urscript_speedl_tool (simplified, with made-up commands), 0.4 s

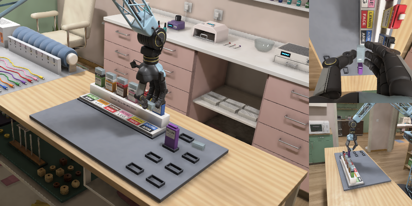R 30 673 1360, 3 100 4, 69 -5 73, 19, tips 0 -21 175, 30 19 178, 0 21 178, -30 20 178. Camera 1692, 3 44 90, 100 -8 0

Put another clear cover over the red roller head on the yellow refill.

speedl(in_tool([0.154, 0.144, -0.103, -0.04, 0.00, -0.05]), a=5)
rq_move(248)
set_thumb([0.000, 0.000, 0.000])
set_index([0.000, 0.000, 0.000])
set_middle([0.000, 0.000, 0.000])
set_ring([0.000, 0.000, 0.000])
